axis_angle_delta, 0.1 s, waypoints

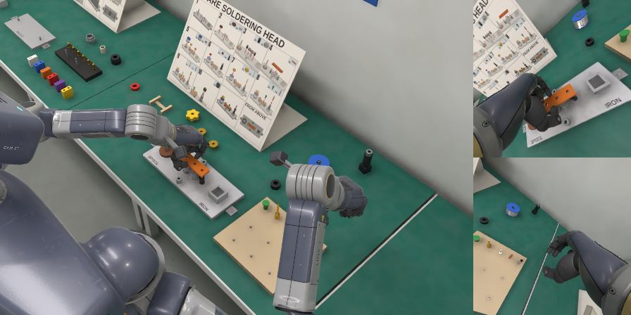R 478 -395 192, 0 0 -100, 97 -26 0, 30, tips 15 24 124, 24 69 125, 6 69 125, -10 40 66, -22 39 59. L 529 13 55, -1 0 -100, -97 25 1, 13, tips 18 -27 107, 17 -66 108, 6 -45 63, -10 -42 56, -22 -42 51. Base. Camera -175 -587 1097, 56 37 -74, 54 -84 0

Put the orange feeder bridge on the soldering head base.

right position: 0.0 0.1 0.0; rotation: -0.91 0.06 -0.42 0.3; gripper: 3.0; thumb: -0.1 0.0 0.0; index: 0.0 0.1 0.0; middle: 0.0 0.1 0.0; ring: 0.0 -0.1 0.0; little: 0.0 0.0 0.0
left position: 0.0 0.0 -0.1; rotation: -0.29 -0.87 0.39 0.2; gripper: 0.0; thumb: 0.0 -0.5 -0.3; index: 0.1 0.7 -0.3; middle: 0.0 0.1 0.1; ring: 0.1 0.1 0.1; little: 0.1 0.0 0.0
base: 0.0 -0.1 0.0
